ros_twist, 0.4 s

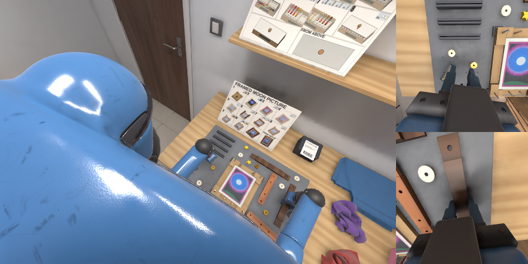R 467 -241 27, 0 0 -100, 11 -99 0, 31. L 354 221 124, 24 2 -97, -8 -100 -4, 30. Base. Camera 80 46 932, 38 35 -86, 68 -74 0

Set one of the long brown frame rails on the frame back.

right_twist: {linear: {x: -0.003, y: 0.004, z: 0.035}, angular: {x: 0.00, y: 0.00, z: 0.00}}
right_gripper: {position: 0.000}
left_twist: {linear: {x: 0.000, y: 0.000, z: 0.000}, angular: {x: 0.00, y: 0.00, z: 0.00}}
left_gripper: {position: 0.030}
cmd_vel: {linear: {x: 0.000, y: 0.000}, angular: {z: 0.000}}
